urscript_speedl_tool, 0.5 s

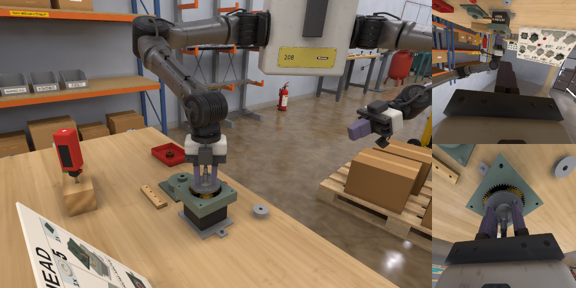R -18 332 548, 0 100 1, 100 0 1, 29. L 370 237 629, -88 43 -22, 25 0 -97, 0. Base. Camera 467, 1 41 91, 100 -2 0

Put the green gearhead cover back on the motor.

speedl(in_tool([0.075, -0.037, -0.046, 0.00, 0.01, 0.00]), a=5) # right
rq_move(134) # right
speedl(in_tool([0.000, 0.000, 0.000, 0.00, 0.00, 0.00]), a=5) # left
rq_move(254) # left
set_base([0.000, 0.000, 0.000])
